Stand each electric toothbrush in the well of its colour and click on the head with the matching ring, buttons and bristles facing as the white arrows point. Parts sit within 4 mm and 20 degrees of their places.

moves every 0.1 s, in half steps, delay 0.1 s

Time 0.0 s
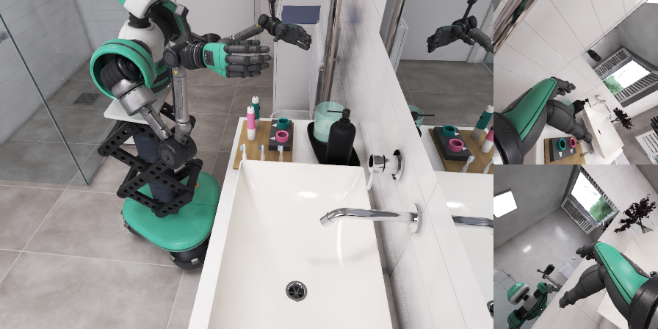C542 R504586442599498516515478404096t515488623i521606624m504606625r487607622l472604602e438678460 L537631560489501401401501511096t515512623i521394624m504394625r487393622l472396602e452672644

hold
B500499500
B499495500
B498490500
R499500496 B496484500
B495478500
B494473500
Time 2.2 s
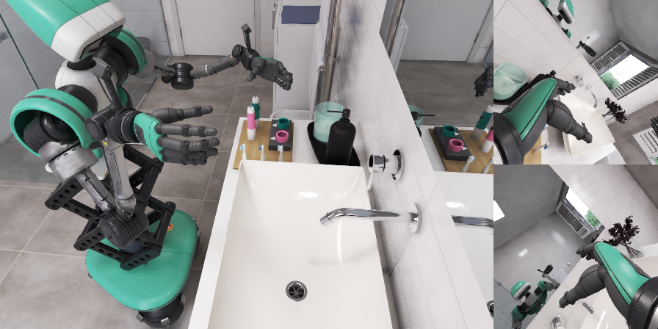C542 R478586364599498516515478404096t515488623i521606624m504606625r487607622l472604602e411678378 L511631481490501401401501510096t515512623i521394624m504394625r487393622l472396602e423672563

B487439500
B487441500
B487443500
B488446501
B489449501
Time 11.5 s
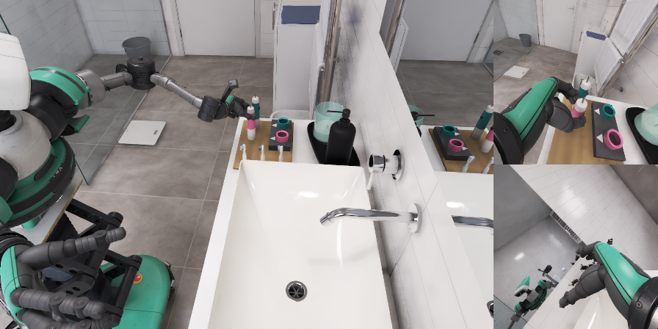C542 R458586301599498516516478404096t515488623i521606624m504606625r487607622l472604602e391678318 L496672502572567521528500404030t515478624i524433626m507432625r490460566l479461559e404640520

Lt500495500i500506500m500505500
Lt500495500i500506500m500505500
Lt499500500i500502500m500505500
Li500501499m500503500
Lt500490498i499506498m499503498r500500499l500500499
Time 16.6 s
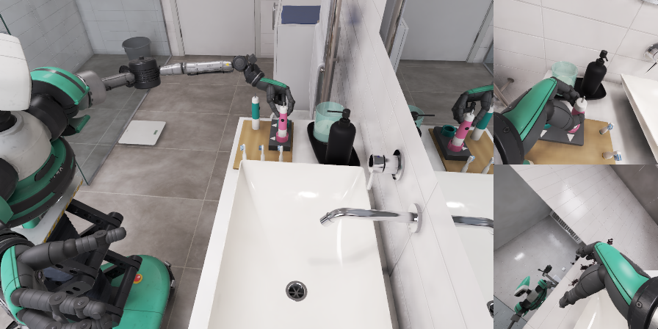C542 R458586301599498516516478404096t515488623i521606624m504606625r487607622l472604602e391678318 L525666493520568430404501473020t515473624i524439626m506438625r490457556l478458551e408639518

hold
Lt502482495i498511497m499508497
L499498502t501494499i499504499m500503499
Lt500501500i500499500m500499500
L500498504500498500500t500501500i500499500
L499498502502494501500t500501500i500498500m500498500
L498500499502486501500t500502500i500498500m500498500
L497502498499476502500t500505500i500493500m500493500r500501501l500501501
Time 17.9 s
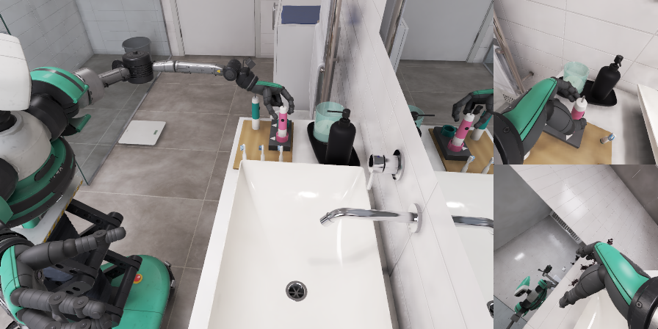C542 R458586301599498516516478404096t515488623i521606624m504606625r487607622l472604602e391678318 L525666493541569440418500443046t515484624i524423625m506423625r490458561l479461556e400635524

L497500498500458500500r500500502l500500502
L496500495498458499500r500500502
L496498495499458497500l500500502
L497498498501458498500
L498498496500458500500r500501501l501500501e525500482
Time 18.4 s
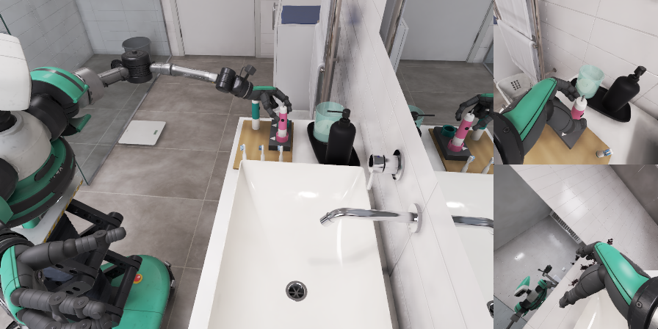C542 R458586301599498516516478404096t515488623i521606624m504606625r487607622l472604602e391678318 L524667493558568456440500420046t515484625i524423625m506422625r490459565l478461558e401636523

L497500493500460500500
L497498493500460500500
L497500493500458500500
L499498494500458500500
L499500494500460500500
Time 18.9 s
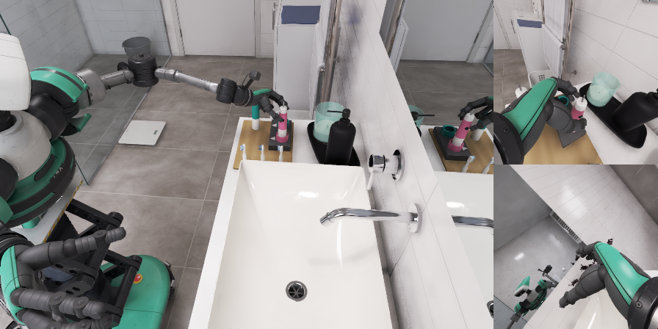C542 R458586301599498516516478404096t515488623i521606624m504606625r487607622l472604602e391678318 L524666492571568482476500403046t515484625i524423625m506422625r490460566l479461559e410637516

L499500494502460501500
L498500492502458501500
L498500492500458500500e542490451
L500500493500460500500e543476449
L500498496501460498500e540470447
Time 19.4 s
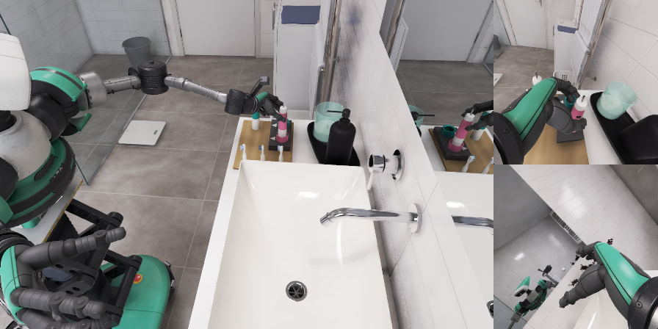C542 R458586301599498516516478404096t515488623i521606624m504606625r487607622l472604602e391678318 L524667492573568506508500400046t515484625i524423625m506422625r490460566l479461559e418638507

L501498494500460500500e541472438
L501498494500460500500e538474434
L501498494500462500500
L500500496502470501500e523488444
L499498497500480500500
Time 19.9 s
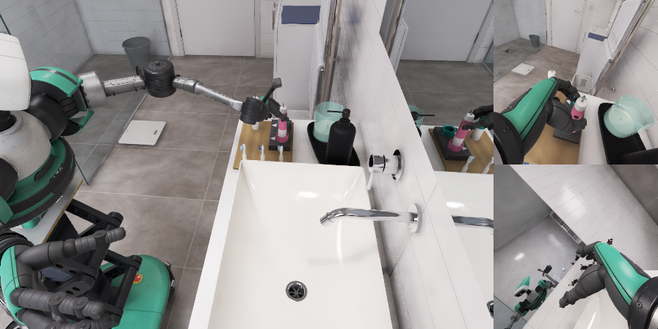C542 R458586301599498516516478404096t515488623i521606624m504606625r487607622l472604602e391678318 L524666491566568533544500410046t515484625i524423625m506422625r490460566l479461559e429631489

L500498500500490500500
hold
hold
hold
Lt500497500i500502500m500503500
Lt500494500i500505500m500505500
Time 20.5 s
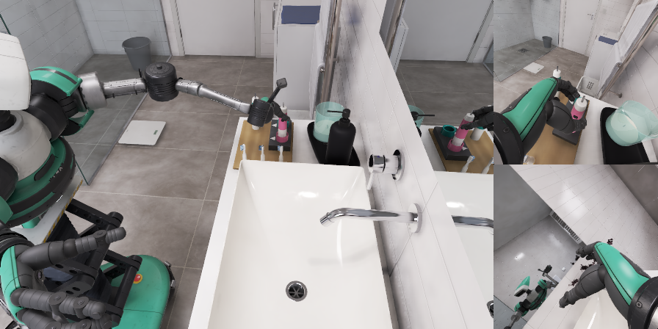C542 R458586301599498516516478404096t515488623i521606624m504606625r487607622l472604602e391678318 L524666491564568537550501413046t515484625i524423625m506422625r490460566l479461559e430630486

Lm500505500
Lt500495500i500504500m500505500
Lt500495500i500504500m500505500
Lt500495500i500504500m500505500
Lt500495500i500504500m500505500
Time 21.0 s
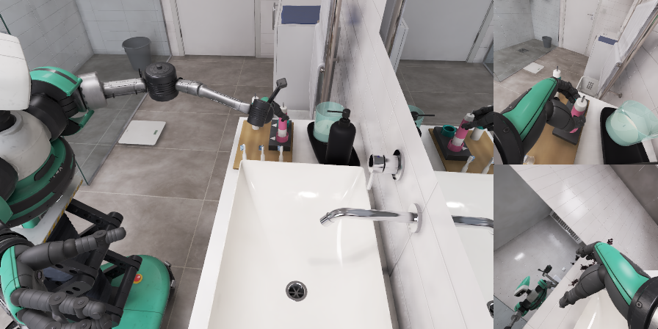C542 R458586301599498516516478404096t515488623i521606624m504606625r487607622l472604602e391678318 L524666491564568537550501413031t515476625i524429625m506430625r490460566l479461559e430630486

Lt500495500i500504500m500505500
Lt500495500i500504500m500505500
Lt500499500i500504500m500503500
Li500504500m500500499
Lt500496499i499500500m500502499
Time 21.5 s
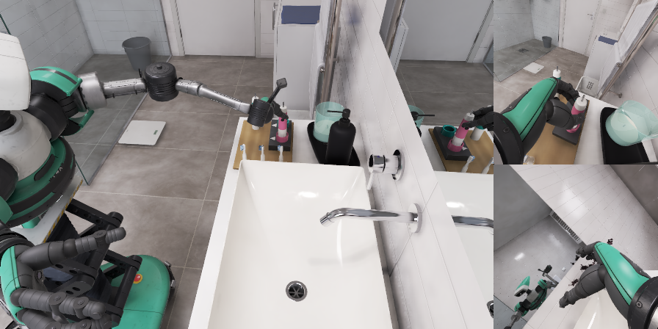C542 R458586301599498516516478404096t515488623i521606624m504606625r487607622l472604602e391678318 L524666491564568537550501413023t515473625i524435625m506435626r490460566l479461559e430630486

Lt501486496i499503499m500505498r500500499l500500499
Lt502478494i499507498m499510497r500500497l500500497
Lt502474491i499511496m499512495
L499498502500506500500t502476492m499513495r500500497
L498498503500514500500t502477492r500500497l501499498e488484530
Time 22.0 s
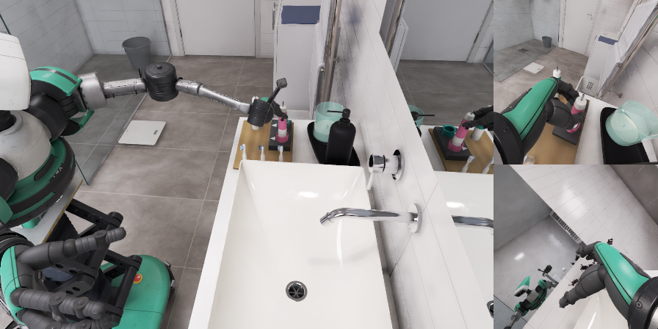C542 R458586301599498516516478404096t515488623i521606624m504606625r487607622l472604602e391678318 L524666491564568537550501413020t515470624i524434625m506435625r490460564l479461557e430630486

L499496506500524500500l501499498
L497496508498530499500r500500497l501499498
L497498508497536501500r500500497l500500498
L499498506500538500500
L499498506500538500500r500499497l500500498
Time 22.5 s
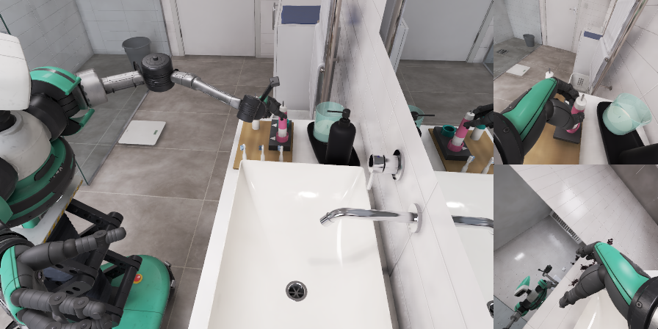C542 R458586301599498516516478404096t515488623i521606624m504606625r487607622l472604602e391678318 L524666492570568522530500405020t515470624i524435625m506436625r490460560l479459554e425628498

L500498504500538500500
L499498506500538500500e462488550
L500498504500540500500r499499499l500499499
L499498506500540500500
L500500507500538500500
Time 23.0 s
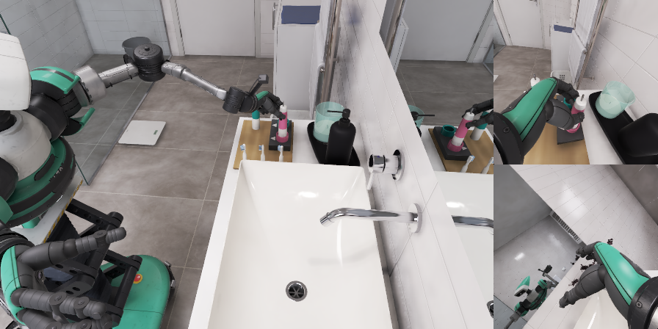C542 R458586301599498517516478404096t515488623i521606624m504606625r487607622l472604602e391678318 L524666492573568495493500400020t515470625i524435625m506436625r490459557l479459552e414626513

L501500506500538500500r500499499
L501500506500538500500
L501498506500538500500
L501498506498538499500
L502498504497540501500
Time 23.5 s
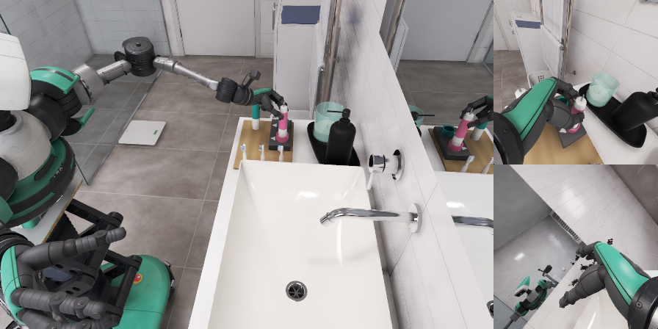C542 R458586301599498516516478404096t515488623i521606624m504606625r487607622l472604602e391678318 L524666493568568474464501407020t515470625i524435625m506436625r490458556l478459551e407626520

L501498506499540502500
L502498504500538500500
L502498504500538500500
L504500505500538500500
L504498505500538500500
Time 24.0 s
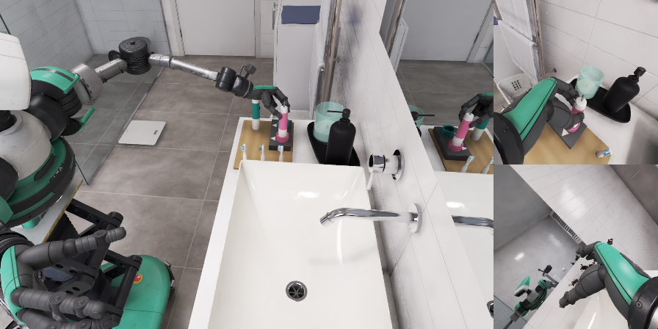C542 R458586301599498516516478404096t515488623i521606624m504606625r487607622l472604602e391678318 L524666493553569451432500427020t515470625i524435625m506436625r490458556l478459551e401627524

L503500502500536500500
L503502502500534500500
L502502501498528499500
L502502501498520499500
L500502500500510500500
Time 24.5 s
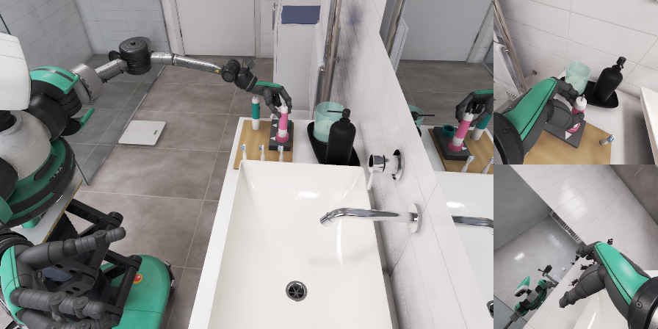C542 R458586301599498516516478404096t515488623i521606624m504606625r487607622l472604602e391678318 L525666493538568437414500449020t515470625i524435625m506436625r490458556l478459551e402628523

hold
hold
hold
L500500500t500488497i499505499m500506498
L499500502t500499500i500500501m500501500
L499498502t500501500i500499500m500499500
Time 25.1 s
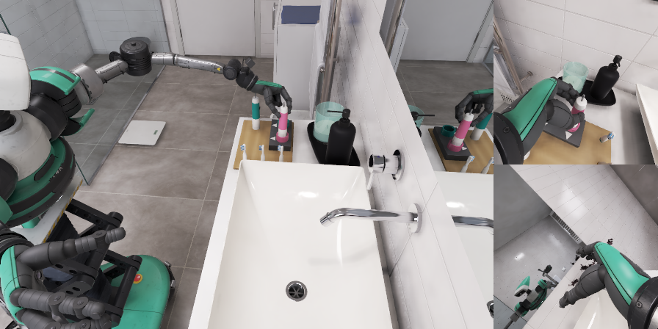C542 R458586301599498516516478404096t515488623i521606624m504606625r487607622l472604602e391678318 L525666493536568437413500451021t515471625i524435625m506436625r490458556l478459551e402628523

L498496503t500501500i500498500m500498500
L491482515t500501499i500498499m500498499
L482466529t500502500i500497500m500497500
L471454539499490497500t500509499i500492500m500492500r500500503l500501502
L465452537499480497500t500513500i500486501m500487501r500501504l500502505
